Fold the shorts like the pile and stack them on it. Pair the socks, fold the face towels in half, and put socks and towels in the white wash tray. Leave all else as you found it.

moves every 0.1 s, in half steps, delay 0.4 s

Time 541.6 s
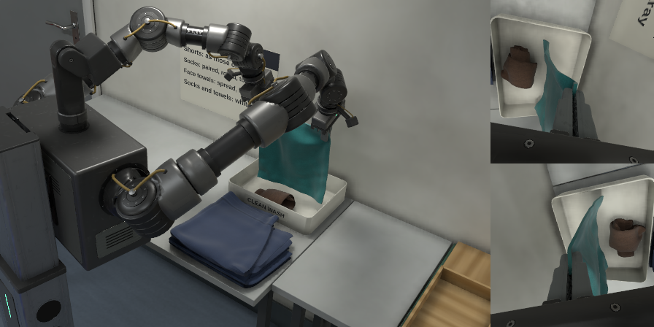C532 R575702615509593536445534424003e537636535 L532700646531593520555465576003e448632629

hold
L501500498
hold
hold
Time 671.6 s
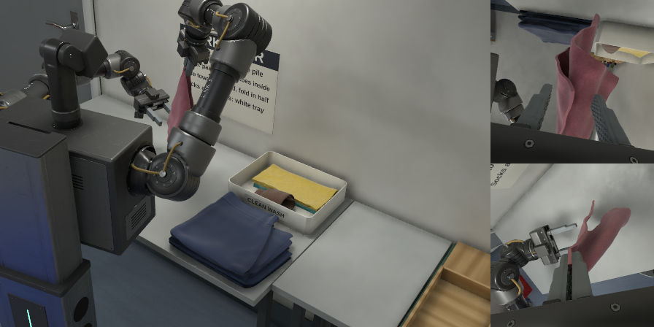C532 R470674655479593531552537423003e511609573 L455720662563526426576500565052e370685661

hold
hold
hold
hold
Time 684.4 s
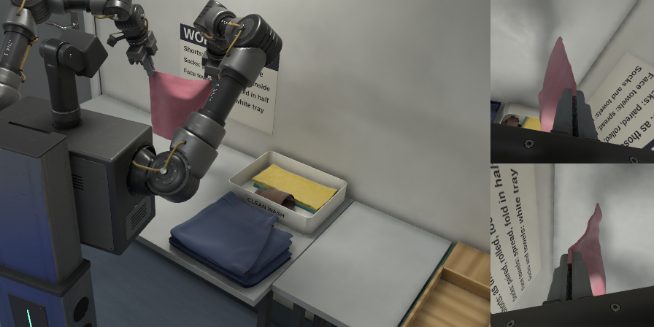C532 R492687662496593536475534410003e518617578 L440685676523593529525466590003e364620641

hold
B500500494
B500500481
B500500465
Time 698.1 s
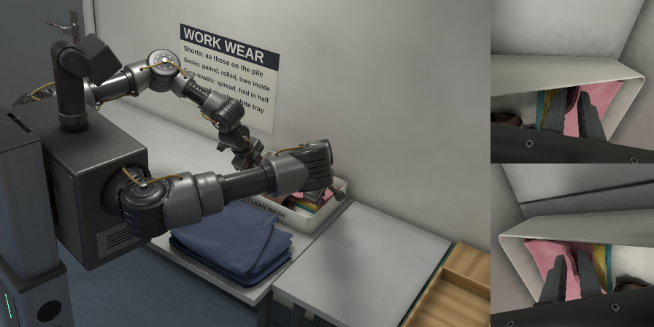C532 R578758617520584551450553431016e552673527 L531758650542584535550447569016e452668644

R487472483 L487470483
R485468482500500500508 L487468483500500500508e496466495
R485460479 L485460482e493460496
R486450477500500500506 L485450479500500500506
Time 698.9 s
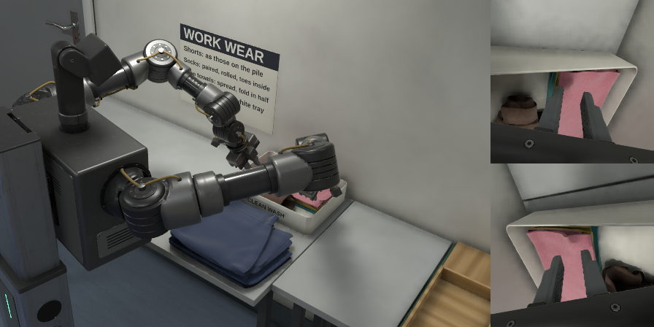C532 R573748610520584551450553431030e554665518 L526748643542584535549447569030e450659644

R494436494480502509500 L494436494486498515500
R496434495480502509505 L494436494485498517505
R497434493482500510500 L497434493486500515500
R497438493483500508500 L496438495487498513500e495462481
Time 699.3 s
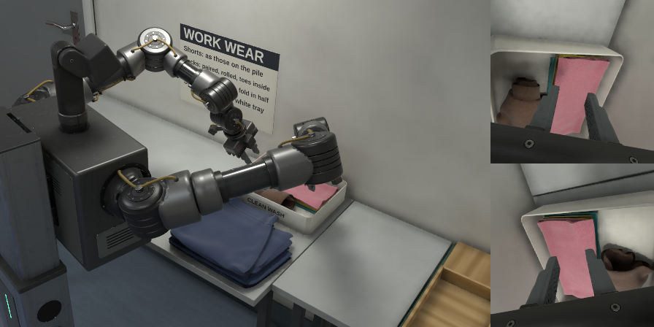C532 R571735608518586547449549430040e552655516 L524735640539586532551451571040e447650644

R497458498489500507500 L498458496490498508500
L498482499
R500500500
hold
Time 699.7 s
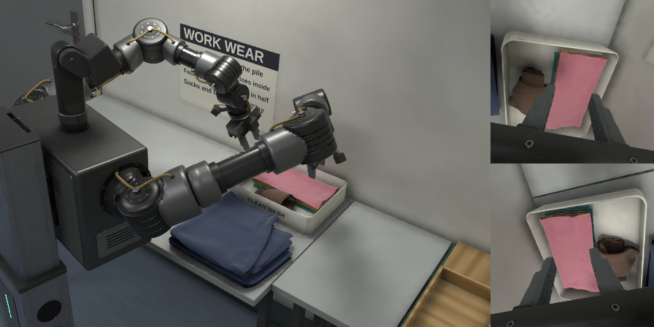C532 R571722607512592536446537425045e548646522 L523722639530592523555463575045e446643641

hold
R507526516502502497491 L516526512503500499491
R512552533504502493482 L532552524507500497482
R515572544504502493500 L541572532509500496500
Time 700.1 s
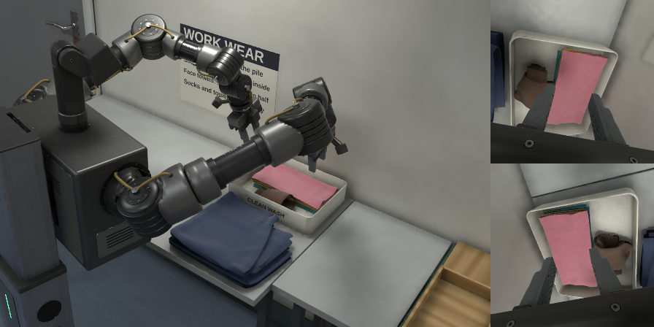C532 R571720607511593534445534424045e546644524 L523720639529593521555466576045e446641640

R518568544504500493478 L541568532509500496488
R516562538507500493500 L536564529509498496500
R514556534508500491492e499540528 L531558526509498496492
R514556530508502491500 L529556525509498496500
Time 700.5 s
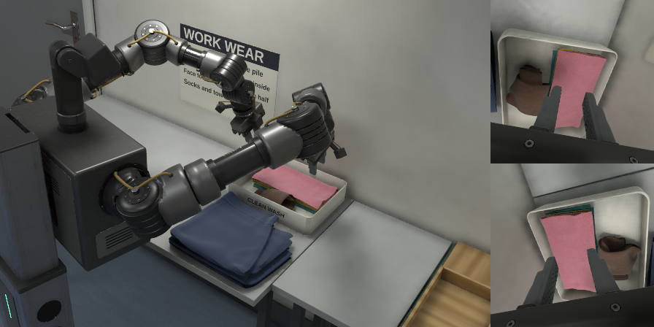C532 R573730613515592536445538425020e547650528 L529730643530592525554462575020e450648639

R514556530507502493500 L526554526509500496500
R517558527504502493500 L524556526509500496500
R518554525503502495500 L521556527
R516552524503502495500 L519554523506498499500
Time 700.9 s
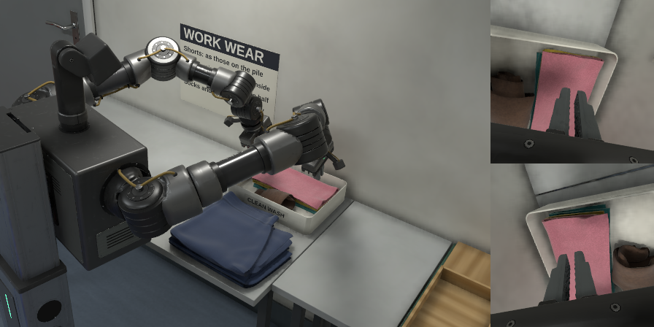C532 R576741619520590540447544427008e546658534 L535741649531590531553457573008e456658636

R515550521504502493492 L516550524506498499492
R513544517502502492500 L515542518508498498500e509552489
R510534511501502494500 L509534515e507548493
R505524508 L505526510e505538496
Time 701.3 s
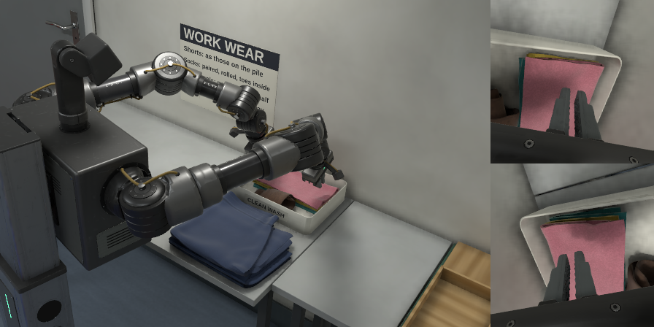C532 R579752625523588541448547429008e545668539 L539752654532588535552453572008e459668633

R502518504501500498500 L503518507503500499500e502528497
R502510504 L503512502
R500512500 L500512500
R501506503 L502506504
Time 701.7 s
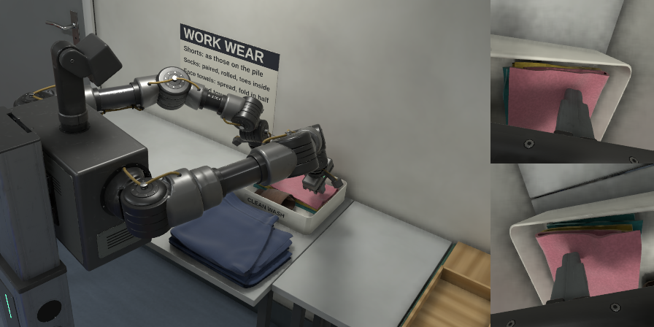C532 R581759627526587542449549430000e544674543 L541759657532587538551451570000e461678631

R501506503 L501504503
R502502504 L502502504
R502500504 L502502504
R504500505 L504502505
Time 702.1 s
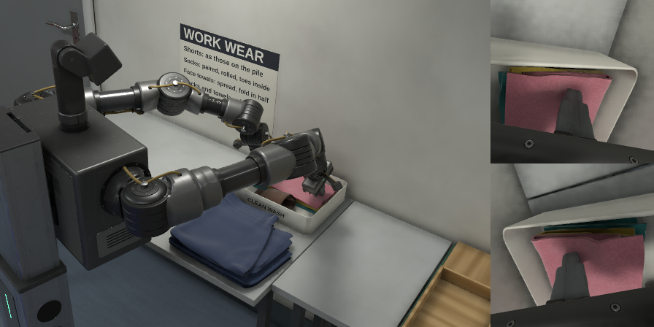C532 R581761627527587542449550430000e544676543 L541761657532586539551450570000e461680630

R505502508 L504500505
R506502509 L504500505
R506500509 L504500505
hold
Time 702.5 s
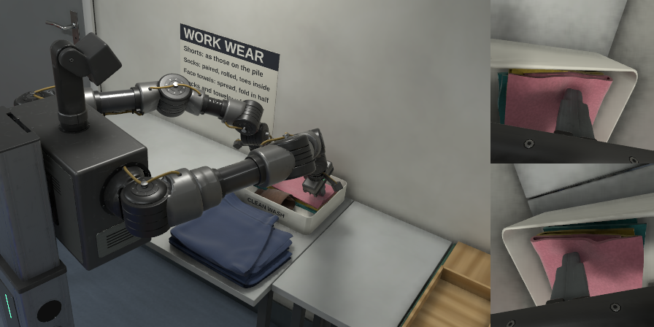C532 R582761628527587542449550430000e543676544 L542761658532586539551450570000e462681629

hold
hold
hold
hold
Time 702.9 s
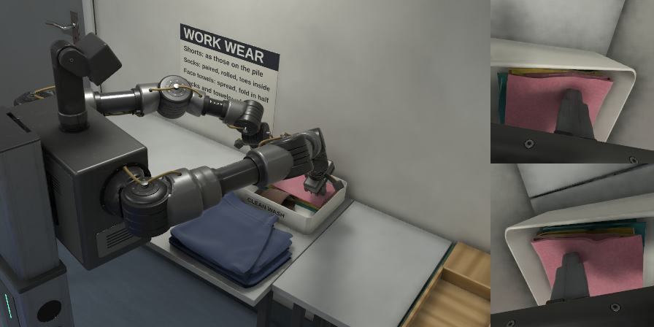C532 R583761629526587542449550430000e542677546 L543761659532586539551450570000e462682628

L501502503
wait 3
R500498500 L500498500
R500494500 L500494500
R498488499 L498488499
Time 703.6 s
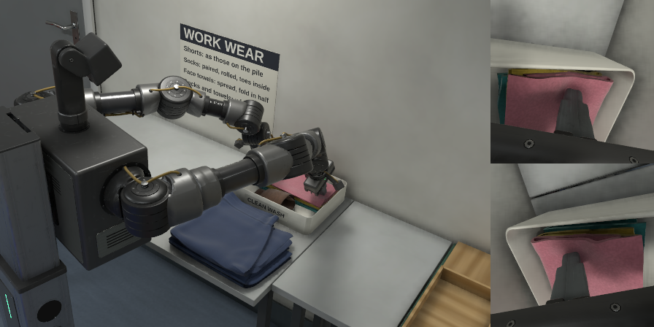C532 R583761629527587542449550430000e542677546 L543761659532586539551450570000e462682628

R499484497 L497484498
R498478496 L497480498
R496474495500500500510 L496474495500500500510
R491466492499500502500 L493466489497500501500
R488456485498498503520 L489454484494500501520
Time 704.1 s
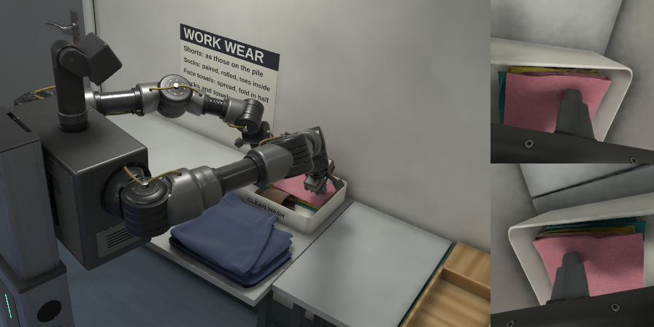C532 R583759629527587542449550430000e542676545 L542759659532586539551450570000e462680629

R483440478497498505500e507444476 L483442478494500501500
R478432470497500505517 L478432470494500501510
R473426467495500504500 L474428465496500502500
R474428463495498504512 L471426463495500504512
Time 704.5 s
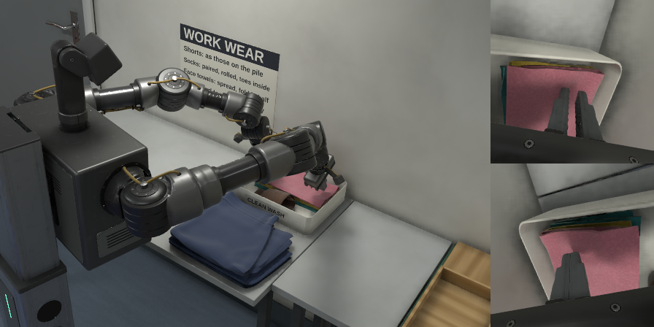C532 R581751627525587542449549429020e544671543 L541752656532587537551451571020e461675632

R474430463495498504500 L468430464492500505500
R473434460494500506512 L461432469492500505513
R471434459493500507500 L452436471492500505500e471442520
R471436456491500506513 L445436475492500505512e463426517
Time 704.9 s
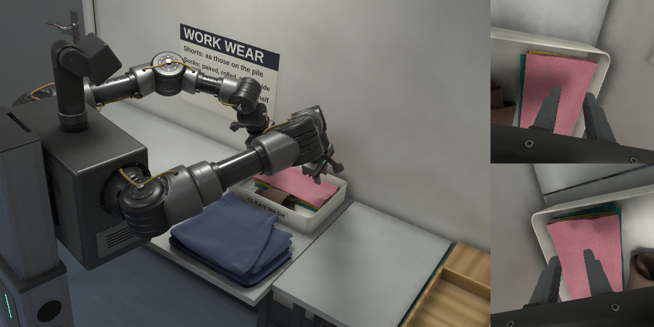C532 R576737620523589540448546428043e545659536 L536737650531589534552454572042e457664636

R469436451491500506500 L438436476491500506500e458418514
R466438448492500505512 L431438474493500507513e453416511
R466442448491500506500 L427444474493500507500e450418509
R464448447491500506508 L426448475491500506507e447424510
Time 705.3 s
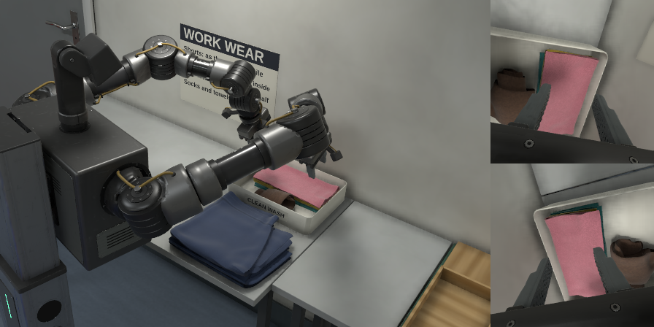C532 R571724612519591536446540426068e546648528 L527725644529591530553459574067e451652639

R463452446492500505500 L424452474491500506500e444428508
R458456446494500506507e492460455 L421456475491500506508e443436509
R456458445494500506500e491462454 L416460472494500506500e442448514
R456462442495500504508 L412462472494500506507e441458520
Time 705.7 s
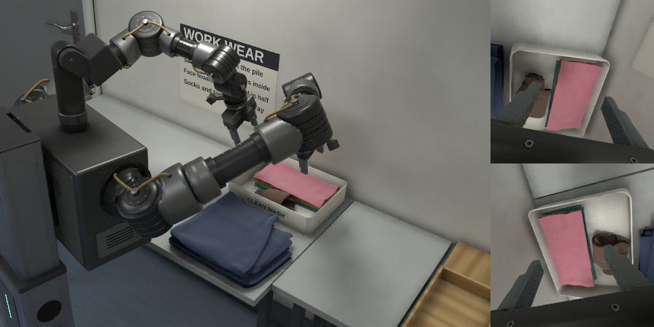C532 R565714603517593531445535424088e545639520 L515715639526593526554464576087e441636642

R452464440493500503500 L409464472494500506500e435454514
R451466439493500503507 L406466473492500505508e428446507
R447468437494500506500 L400470471494500506500e425452510
R450474441494500506500 L402474472494500506500e430466515
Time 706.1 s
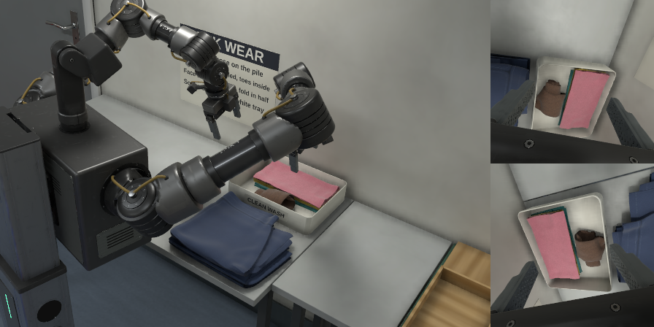C532 R557706592514595528444531423103e544632511 L499706634523595522556468577102e430625644

R466484460 L433486482
hold
L497502501
hold
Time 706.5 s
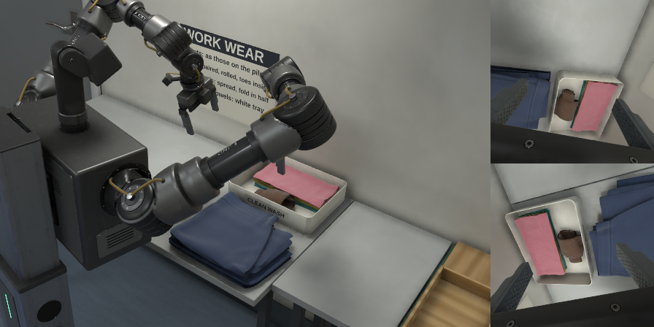C532 R546699578511596524443527422110e542627501 L478700628520596519557473578110e415616647

hold
hold
hold
R497498501 L498498499
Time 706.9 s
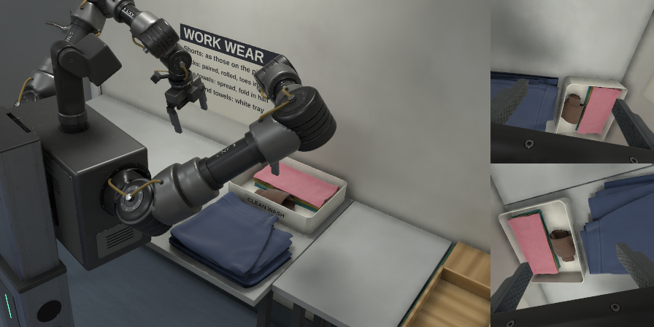C532 R545699578511597524443526422110e542626500 L476700628519596518557474578110e413615647

hold
L499498497
hold
hold
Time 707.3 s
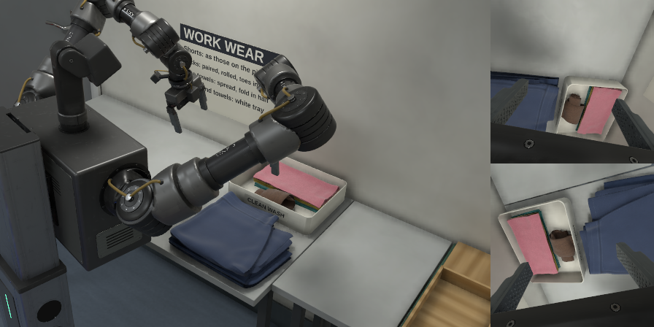C532 R545699578511597524443526422110e542626500 L476699627519596518557474578110e413615647

hold
hold
hold
R498500499
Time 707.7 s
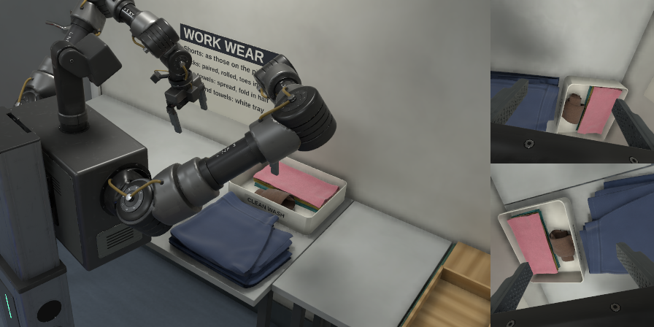C532 R545699578511597524443526422110e542626500 L476699627519596518557474578110e413615647

hold
hold
hold
hold
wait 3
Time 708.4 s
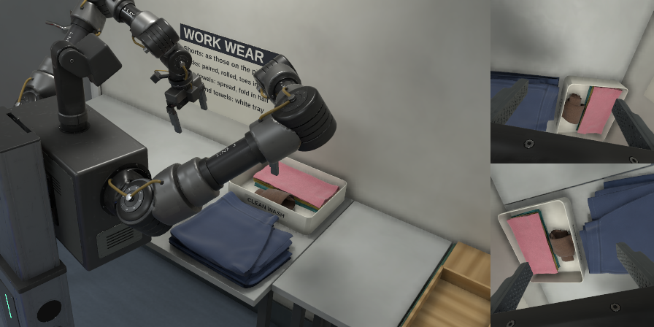C532 R545699577511597524443526422110e542626500 L476699627519596518557474578110e413615647

hold
hold
hold
hold
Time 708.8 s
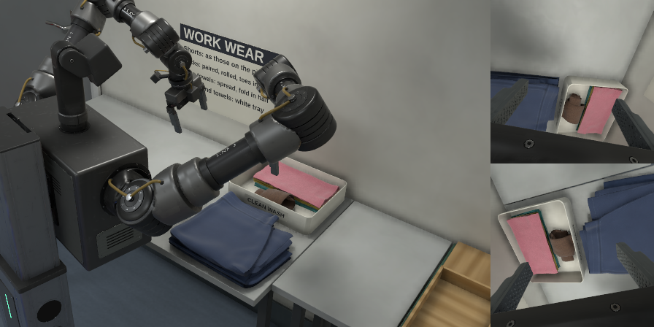C532 R545699577511597524443526422110e542626500 L476699627519596518557474578110e413615647

hold
hold
hold
hold
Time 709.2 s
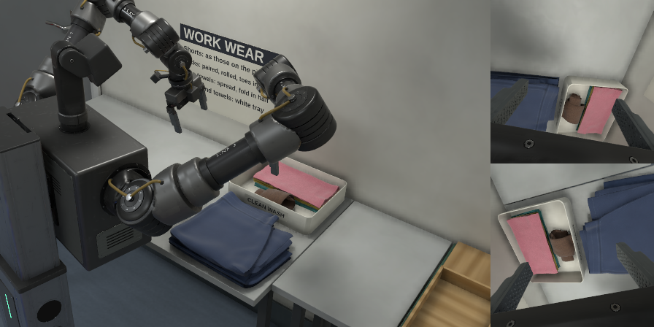C532 R545699577511597524443526422110e542626500 L476699627519596518557474578110e413615647

done
